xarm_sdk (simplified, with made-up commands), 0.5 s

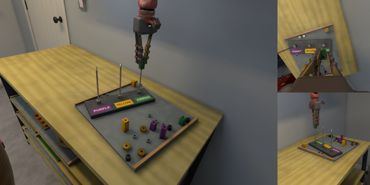R 732 -216 214, -1 0 -100, 87 -50 -1, 19. Base. Camera 107 -547 496, 74 40 -54, 51 -85 8
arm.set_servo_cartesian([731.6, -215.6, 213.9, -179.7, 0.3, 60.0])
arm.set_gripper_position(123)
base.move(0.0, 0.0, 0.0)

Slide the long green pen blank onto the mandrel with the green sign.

arm.set_servo_cartesian([730.9, -215.6, 127.3, -179.3, 0.3, 60.1])
arm.set_gripper_position(91)
base.move(0.1, 0.0, 0.0)
